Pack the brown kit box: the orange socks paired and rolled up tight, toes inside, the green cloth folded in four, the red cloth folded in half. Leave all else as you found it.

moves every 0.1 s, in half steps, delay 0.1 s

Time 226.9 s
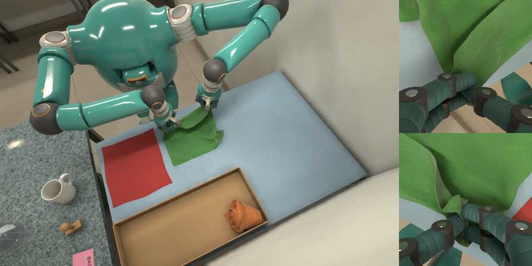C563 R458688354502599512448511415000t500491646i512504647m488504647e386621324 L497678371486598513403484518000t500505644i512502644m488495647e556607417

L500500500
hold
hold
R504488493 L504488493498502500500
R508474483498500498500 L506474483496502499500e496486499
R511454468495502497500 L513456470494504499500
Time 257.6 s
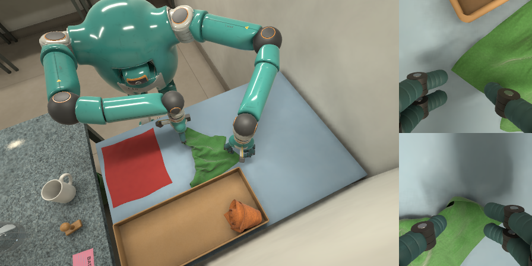C563 R471692345499600503475497597037t500472646i512526647m488526647e400617329 L529698324502600499401502514036t500528646i512474646m488474646e550622394

hold
hold
R511508507493498496500 L491502496500494500500
R524516514485496495500 L479504491500486498500
R534528520479494495500 L471506485502480498500
R540534521477494493500 L469510485502478500500
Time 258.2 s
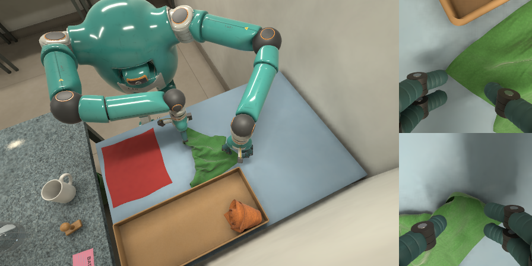C563 R474694347501600497473503596037t500472646i512526647m488526647e403617331 L526698323503600499400503509036t500528646i512474646m488474646e550622392

R529532517483494494500 L478512489500482500500
R512522509 L489512495
R503512505498500500500
L500502500500500500500
hold
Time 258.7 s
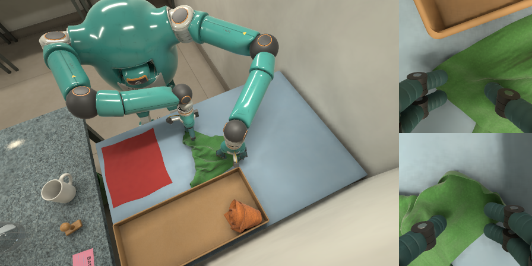C563 R480701350505599485470516594037t500472646i512526647m488526647e410619335 L521701321503600501400503497036t500528646i512474646m488474646e547624388

L500500500
hold
R498506500 L500506500
R496514501 L500514498
R493518503 L500520498e497502495
R495516503500498500500 L498520500
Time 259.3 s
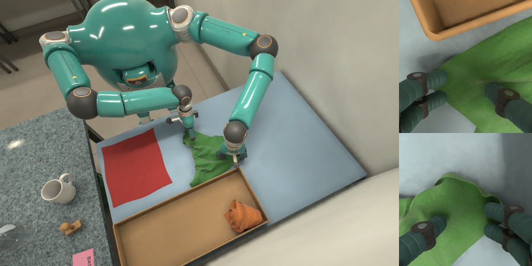C563 R479703350505599485470516594037t500472646i512526647m488526647e410619335 L521703321503600501400503497036t500528646i512474646m488474646e547625388

R498512502 L500514500498498500500
R498508500 L500508500
L502506500500500500500
hold
hold
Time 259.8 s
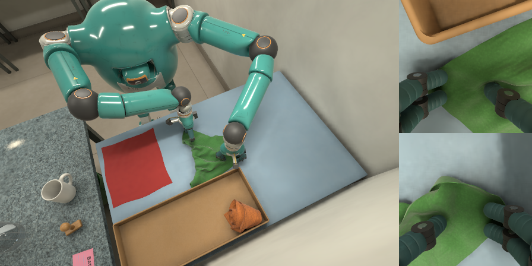C563 R479705351505599485469516594037t500472646i512526647m488526647e410621335 L521705321502600500400502497036t500527645i512474646m488474646e547625387

Lt500496500i500504500m500504500
Lm500505500
L502506500t500496500i500504500
L502508500t500496500i500504500m500505500
Lt500496500i500504500m500505500
Li500504500m500505500
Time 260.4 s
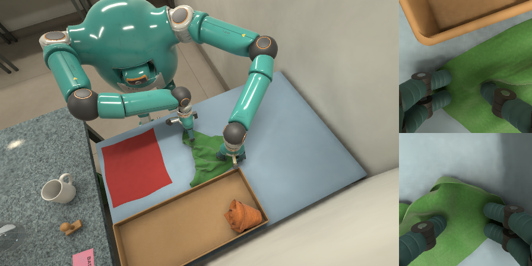C563 R479705351505599485469516594037t500472646i512526647m488526647e410621334 L521705320502600500400502497027t500523645i512479646m488479646e547625387

L503508503t500497500i500504500m500505500
Lt500497501i500504500m500505500
Ri500500499 L503508503t500497501i500504500m500505500
Lt500497501i500504500m500505500
L504510501t500496500i500504500m500505500
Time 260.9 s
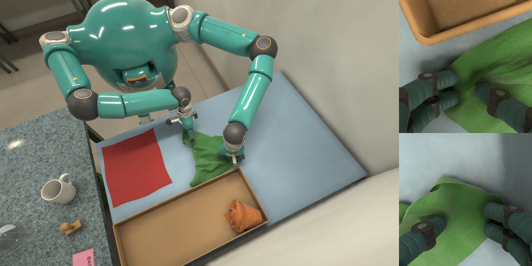C563 R479705351505599485469516594037t500472646i512526647m488526647e410621334 L521705320502600499400502497015t500518645i512484646m488486647e547625387

Li500504500m500505500
Ri500500501m500501500 L503508503t500497501i500504500m500505500
Lt500497501i500504500m500505500
Lt500497501i500504500m500505500
L503510503t500496501i500505500m500505500
